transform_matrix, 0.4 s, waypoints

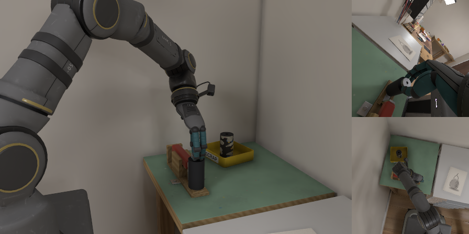R 423 176 99, 1 0 -100, -14 -99 0, 18, tips 12 23 104, 20 55 105, 5 54 105. Base. Camera 166 -474 388, 30 91 -28, 95 -31 -2
matrix: 0.991 -0.136 0.009 0.423 -0.136 -0.991 0.002 0.176 0.009 -0.003 -1.000 0.099; gripper: 0.018; thumb: 0.012 0.023 0.104; index: 0.020 0.055 0.105; middle: 0.005 0.054 0.105
base: 0.000 0.000 0.000

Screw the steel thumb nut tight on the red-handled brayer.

matrix: 0.911 -0.412 0.000 0.422 -0.412 -0.911 -0.003 0.176 0.001 0.003 -1.000 0.099; gripper: 0.021; thumb: 0.012 0.021 0.104; index: 0.020 0.056 0.105; middle: 0.005 0.056 0.105
